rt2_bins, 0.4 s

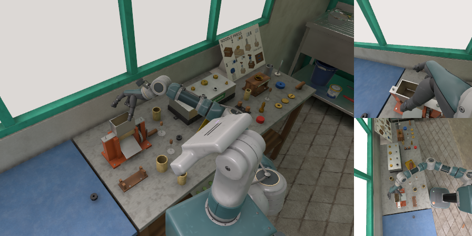R 692 42 257, -17 65 -74, 97 26 1, 96, tips 15 -12 123, 24 105 124, 6 106 126, -10 40 66, -21 39 60. Base. Camera -123 232 1005, 62 -36 -69, -47 -88 3

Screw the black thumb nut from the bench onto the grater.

0 120 94 132 108 126 117 61 128 142 129 128 117 129 128 117 128 128 128 128 128 128 128 128 128 128
